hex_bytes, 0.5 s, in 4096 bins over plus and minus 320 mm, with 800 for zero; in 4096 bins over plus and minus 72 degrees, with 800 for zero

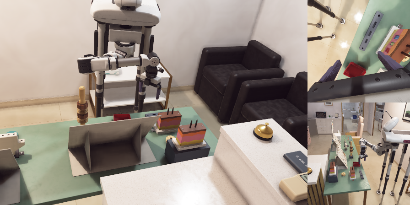R 79 899 1463, 1 100 0, 85 -1 -53, 110. Base. Camera 1061, 7 55 83, 99 -12 0

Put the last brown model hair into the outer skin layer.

8077CA83A8007F47C7011800800800
